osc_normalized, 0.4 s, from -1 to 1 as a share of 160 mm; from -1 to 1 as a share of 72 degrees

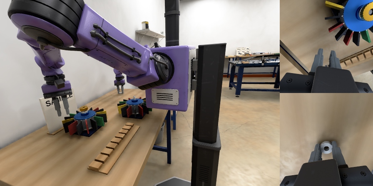R 644 -415 868, 0 0 -100, 95 32 0, 29. L 430 330 1017, 0 0 -100, -60 -80 0, 19. Base. Camera -92 664 1231, 42 -86 -29, -90 -42 -7

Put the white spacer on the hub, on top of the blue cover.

[-0.239, 0.256, 0.180, -0.002, -0.002, 0.080, 0.99, 0.000, 0.000, 0.000, 0.000, 0.000, 0.000, 0.60, 0.000, 0.000, 0.000]
